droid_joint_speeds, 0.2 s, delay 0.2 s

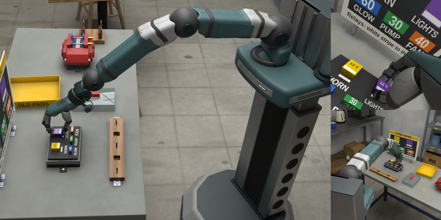R joints 12 74 56 8 14, 814 -141 56, 14 12 -98, 91 -40 8, 21, tips 16 27 124, 22 62 126, 5 63 125. Torso joints 741. Base. Camera 1096 1080 1206, -39 -66 -64, -89 45 7

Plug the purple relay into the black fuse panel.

[0.00, -0.16, 0.15, 0.00, 0.01, 0.94, 0.000, 0.000, 0.000, 0.000, 0.000, 0.000, 0.000, 0.000, 0.000, 0.002, 0.000, 0.000, 0.00]
